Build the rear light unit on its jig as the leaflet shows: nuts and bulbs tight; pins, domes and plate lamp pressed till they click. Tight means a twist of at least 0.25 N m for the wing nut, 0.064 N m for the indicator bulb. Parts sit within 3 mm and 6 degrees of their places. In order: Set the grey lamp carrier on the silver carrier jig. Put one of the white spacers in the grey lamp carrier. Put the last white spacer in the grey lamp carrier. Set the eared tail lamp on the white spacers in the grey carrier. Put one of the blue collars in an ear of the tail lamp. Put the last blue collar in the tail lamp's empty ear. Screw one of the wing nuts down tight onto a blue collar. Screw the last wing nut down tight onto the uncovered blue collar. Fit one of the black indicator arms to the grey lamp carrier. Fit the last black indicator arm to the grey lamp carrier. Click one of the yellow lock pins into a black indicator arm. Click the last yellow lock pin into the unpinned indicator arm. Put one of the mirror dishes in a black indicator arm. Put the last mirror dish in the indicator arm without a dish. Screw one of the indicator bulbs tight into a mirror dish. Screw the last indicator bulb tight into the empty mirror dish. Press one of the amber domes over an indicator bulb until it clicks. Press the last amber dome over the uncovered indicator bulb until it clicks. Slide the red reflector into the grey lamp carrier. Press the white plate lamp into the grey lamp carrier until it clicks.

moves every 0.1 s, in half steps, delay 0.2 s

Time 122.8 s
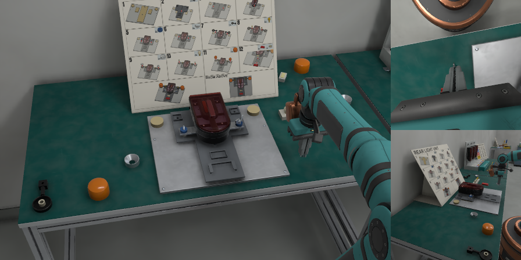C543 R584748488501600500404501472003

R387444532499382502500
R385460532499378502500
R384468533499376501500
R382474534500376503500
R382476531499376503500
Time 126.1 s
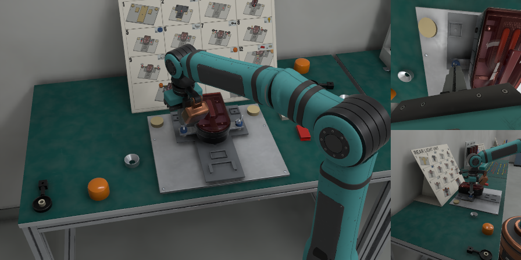C543 R493744515500600500588500547003

hold
hold
hold
R503500499500544500500
R503500499500586500500
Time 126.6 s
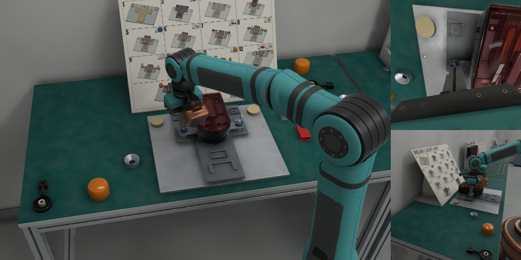C543 R493746515500600500588500547003

R503500499500622500500
R503500499500636500500
R502500498500642500500
R502500498500644502500
R501500498500644502500
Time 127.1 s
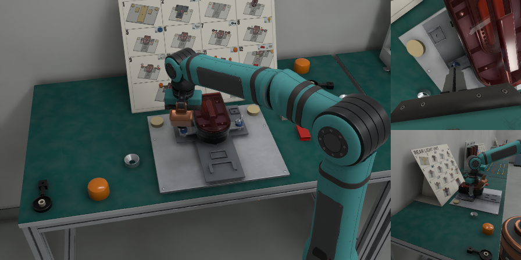C543 R493746515500600500599500486003

R502500499501644502500
R502500499500644500500
R501500499500644500500
R501500498500644500500
R503500499500644500500
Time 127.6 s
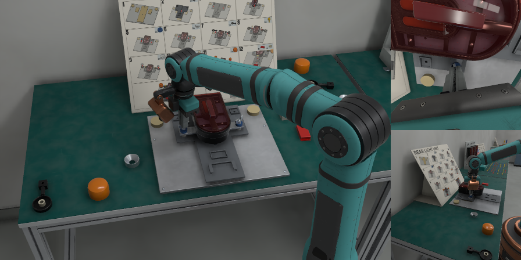C543 R493746515500600500535500406003

R502500498502646500500
R502500498502646500500
R501500498502644500500
R502500499500644500500
R502500499500644500500
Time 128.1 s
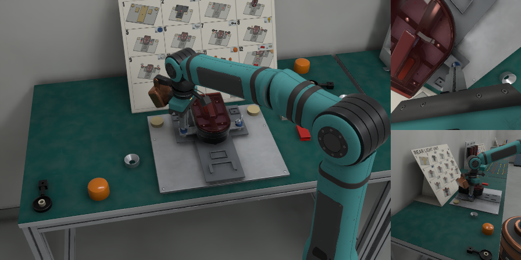C543 R493746515500600500450500414003

R501500499500644500500
R501500498500644500500
R503500499500644500500
R502500498500644500500
R502500498500646500500
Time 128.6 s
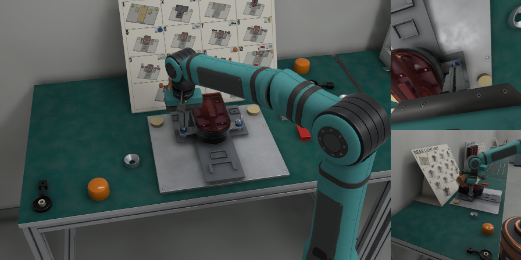C543 R493746515500600500400500493003

R502500498500646500500
R502500499500644500500
R502500499500644500500
R501500499500644500500
R501500498500644500500
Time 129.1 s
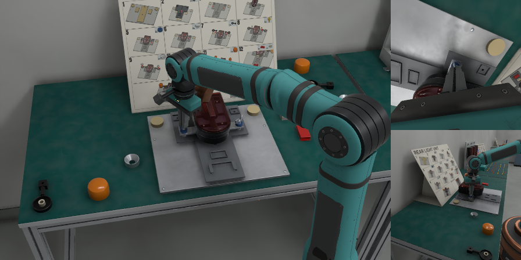C543 R493746515500600500438500579003

R503500499500644500500
R502500498500644500500
R502500498500638500500
R502500498500602500500
R502500499498560501500
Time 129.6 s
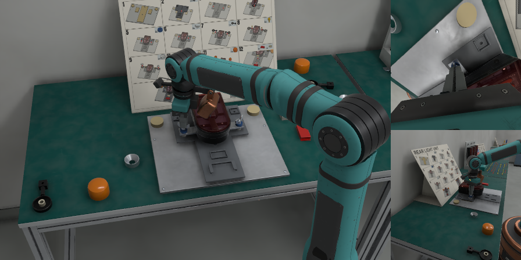C543 R493746515500600500530500595003

hold
hold
hold
hold
R502500499500500500521
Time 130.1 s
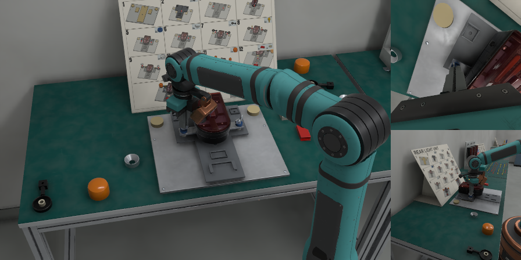C543 R493746515500600500561500579003

hold
hold
hold
R503492498
R503482498500490500500
R502470499500472500500
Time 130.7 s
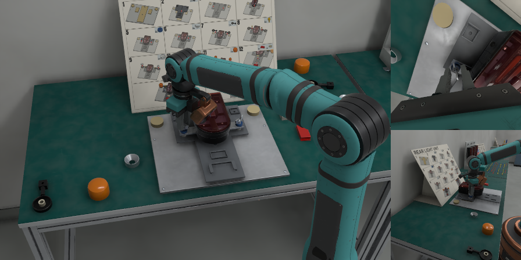C543 R493747515500600499561500579024

R502472499500434500500
R502480499500398500500
R502492499501370502500
R502496499501356502500
R502496498500352500500
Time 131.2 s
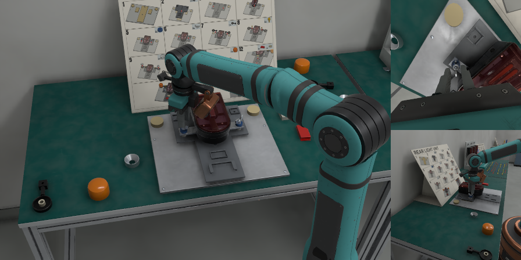C543 R493743515500600499537500593024

R502496498502350500500
R502498498502350500500
R503498499502350501500
R503498500500350500500
R501498499500350500500
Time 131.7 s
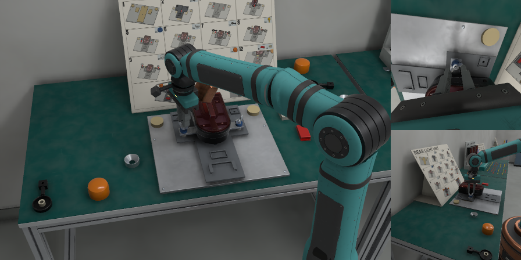C543 R493743515500600500442500582024

R502498499500348500500
R501496497500348500500
R502496498500348502500
R502496498500350502500
R502498499499350502500
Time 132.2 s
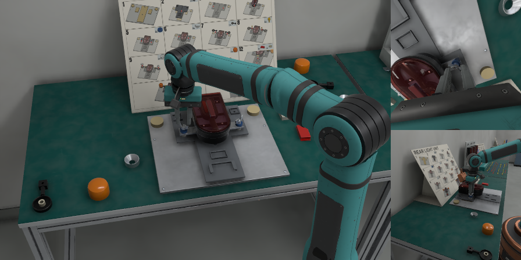C543 R493743515501600500400501492024

R503498499500350500500
R503498500500350500500
R502498499500350500500
R502496499500350500500
R502496499500350500500
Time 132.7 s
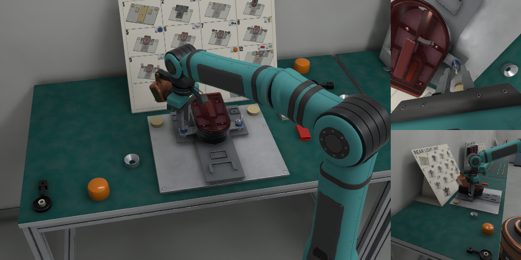C543 R493743515500600500455500411024

R502496500500350500500
R502498498500350500500
R503498499500348500500
R503498499500348500500
R501498499500348500500
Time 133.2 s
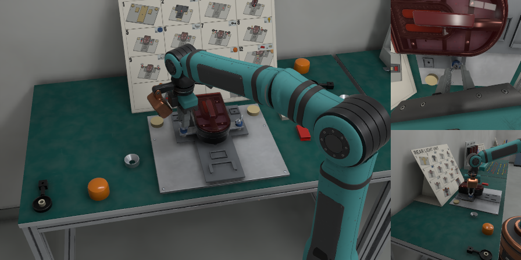C543 R493743515500600500553500415024

R502498499499350498500
R501498497499350498500
R502500498500358500500
R502510498500396500500
R502522498500440500500
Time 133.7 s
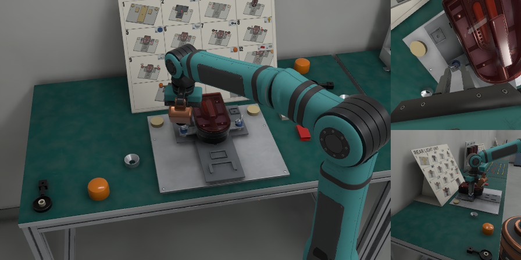C543 R493743515500600500600500502024

R503520499
hold
R503502499
R503498499500500500476
hold
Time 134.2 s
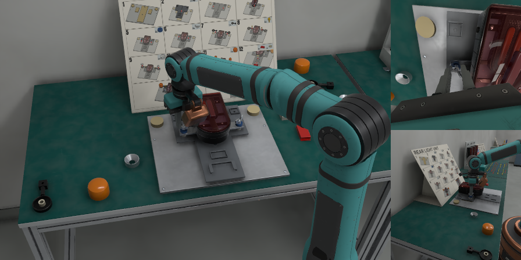C543 R493746515500600500589500546024

hold
hold
hold
hold
R501498498500542500500
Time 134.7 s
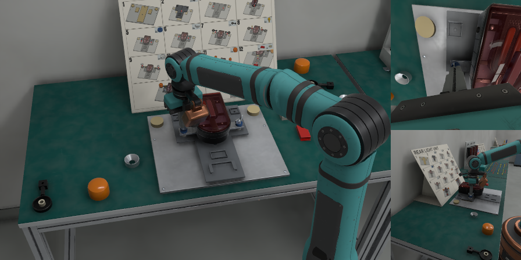C543 R493746515500600500589500546003

R501498498500586500500
R501498498500622500500
R503498499500636500500
R502498498500640502500
R502498498500642502500
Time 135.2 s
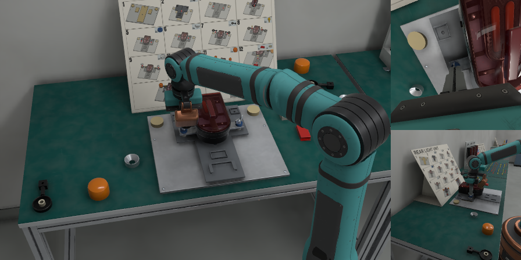C543 R493746515501600500600499504003

R501498498500642502500
R502498499500644500500
R502498499500644500500
R501498499500644500500
R501498498500642500500
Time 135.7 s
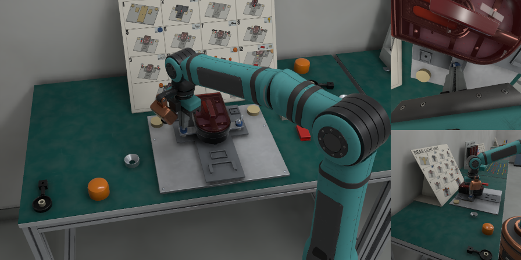C543 R493746515500600500560500420003

R503498499500642500500
R502498498502644500500
R502498498502644500500
R501498498502644500500
R502498499500644500500
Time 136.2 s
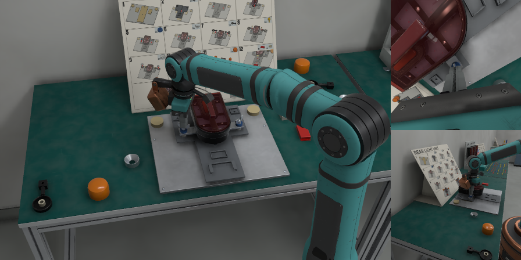C543 R493746515500600500467500405003

R502498499500644500500
R501498499500642500500
R501498498500642500500
R503498499500642500500
R502498498500644500500
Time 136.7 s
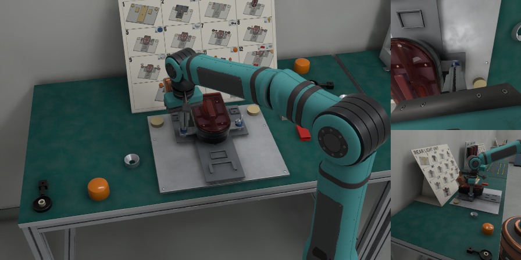C543 R493746515500600500403500474003

R502498498500644500500
R502498498500644500500
R502498499500644500500
R502498499500644500500
R501498499500644500500
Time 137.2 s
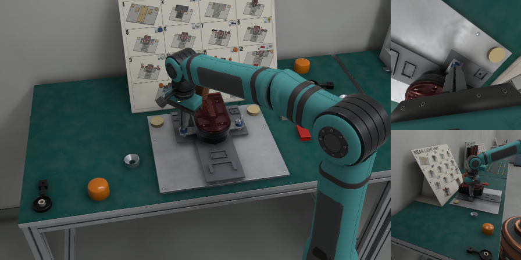C543 R493746515500600500425500566003

R501498498500642500500
R503498499500642500500
R502498498500642500500
R502498498500636500500
R502498500500600500500
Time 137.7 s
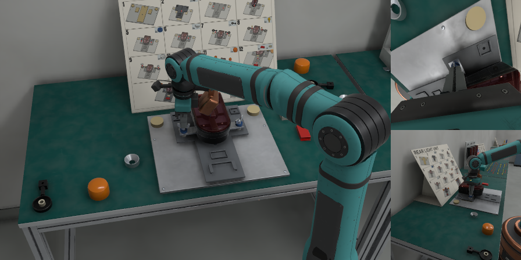C543 R493746515500600500512500599003

R502498499500558500500
hold
hold
hold
hold
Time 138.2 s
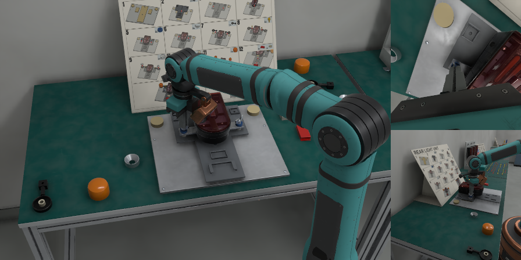C543 R493746515500600500561500580003

R502498499500502500521
hold
hold
hold
R502494499500498500500
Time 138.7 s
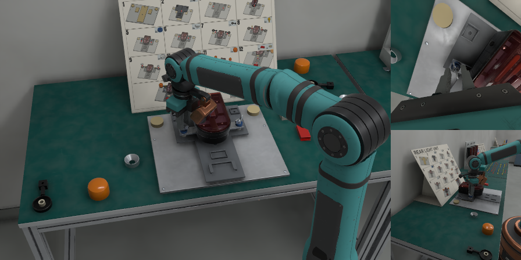C543 R493747515500600500562500579024

R502484499500488500500
R502474499500472500500
R503476498500434500500
R503484498498398501500
R502492499498370501500
R502496499500356500500
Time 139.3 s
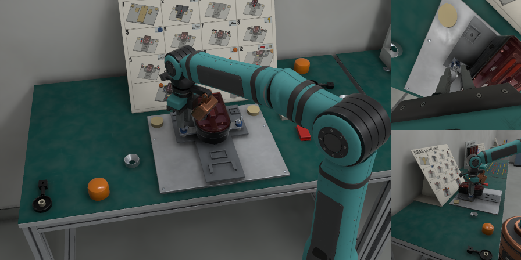C543 R493744515501600500550500586024

R502496498500352502500
R502496498500350502500
R502496498500350500500
R503498499502350501500
R501498498502350501500
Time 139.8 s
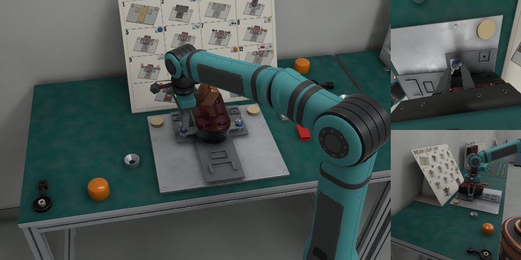C543 R493743514500600499460501592024

R501498499501348501500
R502498499500348500500
R502498499500350500500
R502496500500350500500
R502496498500350502500
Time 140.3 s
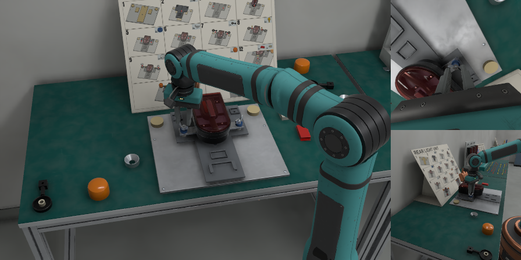C543 R493743515500600500401500513024

R502496499499350502500
R503498499500350500500
R503498500500350500500
R502498499500348500500
R502498499500348500500
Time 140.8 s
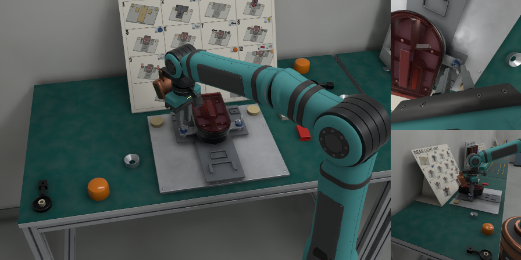C543 R493743515500600500438500422024

R501498498500350500500
R502496498500350500500
R502496498500350500500
R503496499500350500500
R503498499498350499500
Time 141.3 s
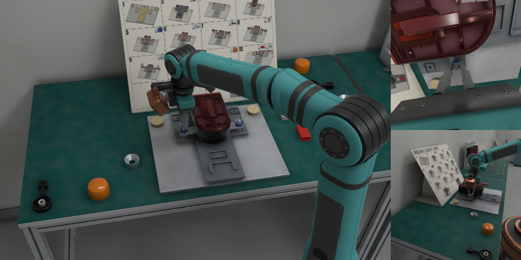C543 R493743515500600500535500406024

R503498500499350499500
R502498499500348500500
R502498499498348501500
R502500498500356500500
R502510498500396500500
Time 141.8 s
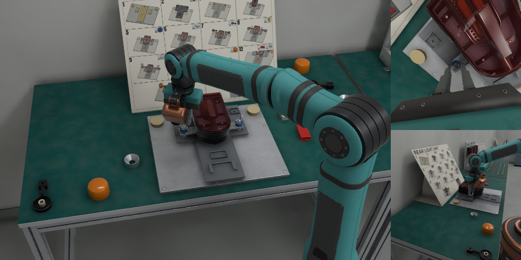C543 R493743515500600500598500481024

R502522498500440500500
R503520499
R503514499
hold
R501498498500500500476
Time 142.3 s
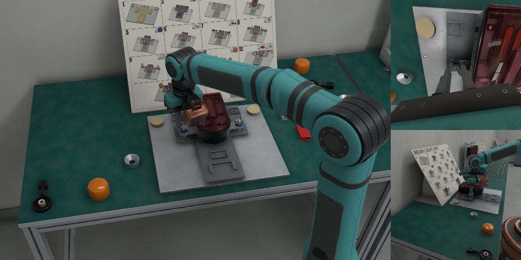C543 R493746515500600500589500546024

hold
hold
hold
hold
hold
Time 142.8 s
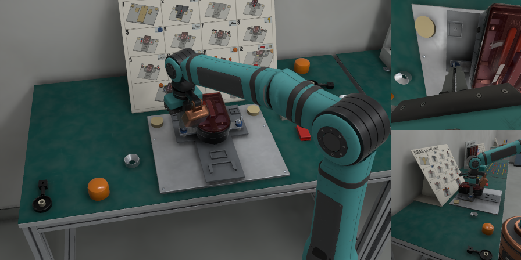C543 R493747515500600500588500547005

R503498499500544500500
R503498499500586500500
R503498499500622500500
R503498499500636500500
R502498498502640500500
R502498498502642502500
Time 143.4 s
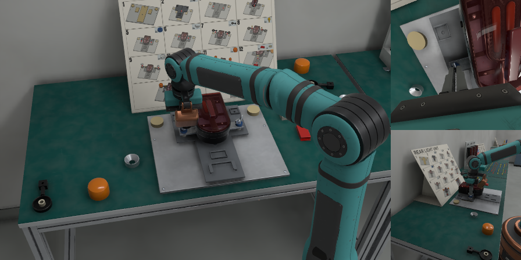C543 R493747515500600500600500504005

R501498498500644502500
R501498497501644502500
R502498499500644500500
R501498499500644500500
R501498498500644500500
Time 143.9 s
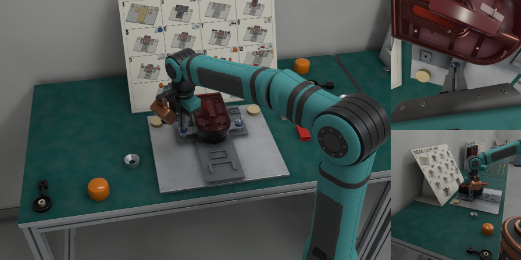C543 R493747515500600500560500420005

R503498499502644501500
R502498498502644500500
R502498498502642500500
R501496498500644500500
R502496499500644500500
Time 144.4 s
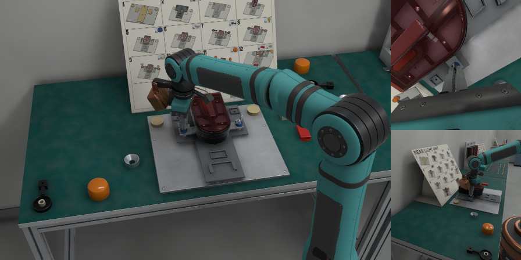C543 R493747515500600500467500405005

R502496499500644500500
R501496499501644501500
R501496498502644501500
R503496499502644501500
R502496498500644500500
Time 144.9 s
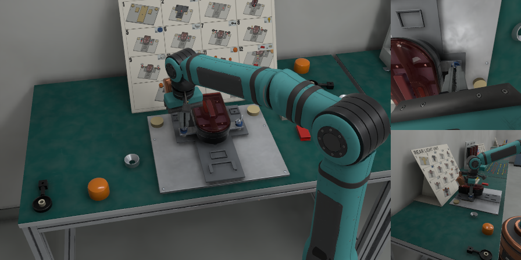C543 R493747515500600500401500484005

R502496498500642498500
R501498498500644498500
R502498499499644498500
R502498499500644500500
R501498499500644500500
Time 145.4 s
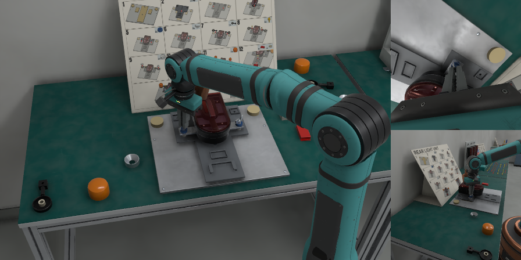C543 R493747515500600500424500566005

R503498499500642500500
R503498499500644500500
R502496498500644500500
R504496498500636500500
R503496497500600500500
